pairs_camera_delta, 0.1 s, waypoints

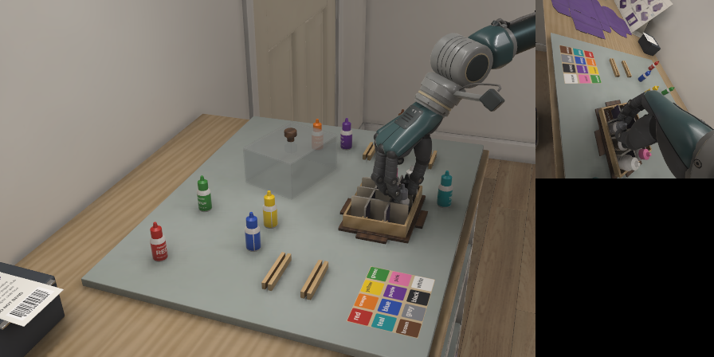R 220 18 1016, 6 87 49, -93 23 -29, 16, tips 14 30 125, 24 61 125, 6 61 125, -10 42 59, -22 40 54. Base. Camera 596, -5 -87 -48

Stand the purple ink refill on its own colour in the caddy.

position x=+0 y=-7 z=-3 rotation rx=-0.4 ry=-0.5 rz=-0.1 grip=+14 thumb thumb_x=+1 thumb_y=-8 thumb_z=+0 index index_x=+0 index_y=+10 index_z=+0 middle middle_x=+0 middle_y=+10 middle_z=+0 ring ring_x=+0 ring_y=+0 ring_z=+2 little little_x=+1 little_y=-1 little_z=+2 | base forward=+0 left=+0 turn_left=+0.0
